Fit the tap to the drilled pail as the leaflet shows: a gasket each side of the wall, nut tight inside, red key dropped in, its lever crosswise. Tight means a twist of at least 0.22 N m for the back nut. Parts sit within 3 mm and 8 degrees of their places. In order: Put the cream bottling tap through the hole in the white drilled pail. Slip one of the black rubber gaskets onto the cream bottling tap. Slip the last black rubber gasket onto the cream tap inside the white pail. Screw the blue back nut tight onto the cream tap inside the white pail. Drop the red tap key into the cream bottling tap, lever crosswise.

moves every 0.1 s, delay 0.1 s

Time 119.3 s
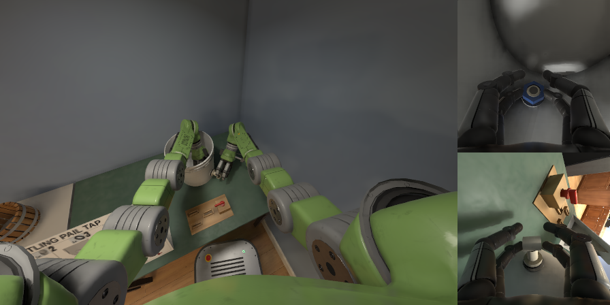C555 R490685343469571437472429435038t518472647i518527647m482526645r482472646e528614313 L466687352524589460537529588026t518521647i518479646m482477647r482523647e450608303

R500499498505500498500m500505501r500497501
R500498496513500495500t500499500r500502501
R499497495521500491500
R499497494526500488500m500499500
R498497493534500484500r500501500
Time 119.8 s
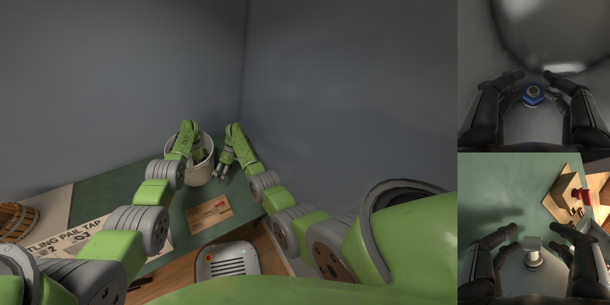C555 R490685343477587456466450420051t518466647i518534647m482534646r482466647e529622300 L466687352524589460537529588026t518521647i518479646m482477647r482523647e450608303

R497498492542500481500
R497499491545500480500 L500499498
R497500492546500480500
R497501493545500480500
R497502494542500481500
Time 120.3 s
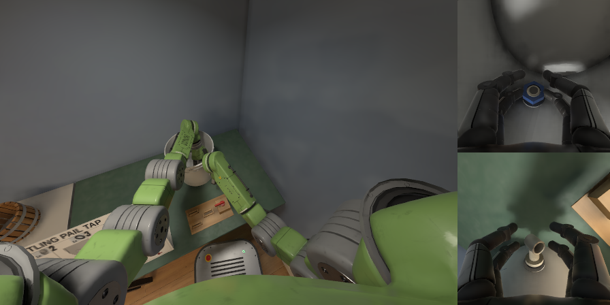C555 R489685342511594533462535414052t518466647i518534647m482533646r482466647e532637267 L466687353524589460537529588026t518521647i518479646m482477647r482523647e450608304

R497502496533499486500
R498502497522499491500
R499501498511499496500
hold
hold
